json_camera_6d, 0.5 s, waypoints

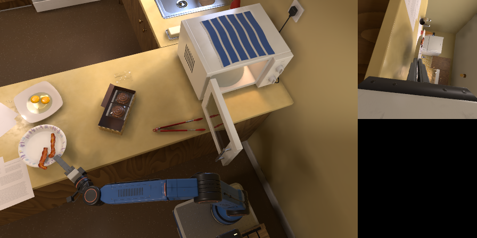R -574 189 1303, -76 -55 35, -2 -51 -86, 4. Camera 1367, 9 -42 -90
{"arm": {"position": [-0.574, 0.189, 1.303], "rotation": [-0.650, 0.662, -0.373, -0.023, -0.508, -0.861], "gripper": 0.004}}

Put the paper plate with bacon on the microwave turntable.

{"arm": {"position": [-0.563, 0.178, 1.290], "rotation": [-0.603, 0.698, -0.385, -0.030, -0.502, -0.864], "gripper": 0.000}}
